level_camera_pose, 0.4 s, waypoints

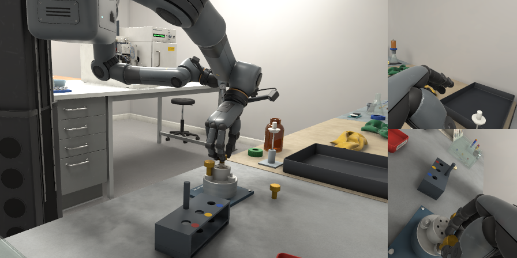R 86 239 811, 0 100 0, -68 0 -74, 16, tips 17 31 123, 25 62 124, 6 65 125, -14 42 57. L 163 122 1129, 45 64 -62, -89 32 -32, 96, tips 17 13 122, 29 -106 123, 6 -107 125, -18 -107 121. Base. Camera 337, 1 21 98, 100 -4 0
R522560453500600500432500426016t500500500i500500500m500500500r500500500 L541530532545564438411532468096t500500500i500500500m500500500r500500500 B500500500

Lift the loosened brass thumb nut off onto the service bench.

R521556453500600500440500420001t499508498i500497500m500494498r500501500
